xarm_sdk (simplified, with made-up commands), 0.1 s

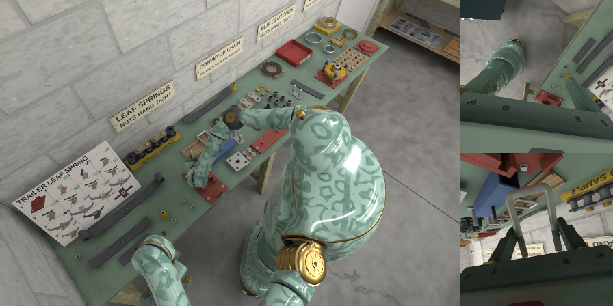R 511 -206 138, 31 -77 -55, 93 37 0, 70. L 381 337 428, 0 -1 -100, 97 -26 0, 110. Base. Camera 189 413 1268, 13 -51 -85, -97 -26 0
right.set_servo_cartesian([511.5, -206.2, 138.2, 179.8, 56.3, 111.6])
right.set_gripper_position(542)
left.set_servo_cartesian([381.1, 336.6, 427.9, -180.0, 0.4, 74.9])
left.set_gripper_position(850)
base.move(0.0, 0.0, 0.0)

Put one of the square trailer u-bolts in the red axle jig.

right.set_servo_cartesian([505.6, -188.8, 140.4, 180.2, 63.4, 126.0])
right.set_gripper_position(464)
left.set_servo_cartesian([380.7, 336.3, 428.2, -180.0, 0.3, 74.8])
base.move(0.2, 0.1, 0.0)
